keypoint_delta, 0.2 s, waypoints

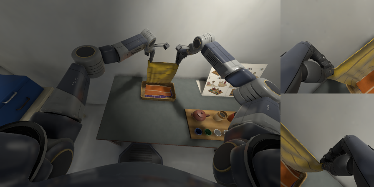R 276 443 573, 0 100 0, -13 0 99, 0, tips 13 42 125, 23 50 126, 3 48 126, -10 43 56, -22 42 51. L 79 444 598, 0 100 0, -25 0 -97, 0, tips 17 -43 125, 22 -51 126, 8 -49 126, -10 -43 56, -22 -41 51. Base. Head 3 56. Camera 753, 0 83 56, 100 0 0

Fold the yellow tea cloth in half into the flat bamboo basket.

R501515499t505525490i497487495m502488493r499499500l500500500 L499515500t500477490i498515495m497509494r500500500l500500500
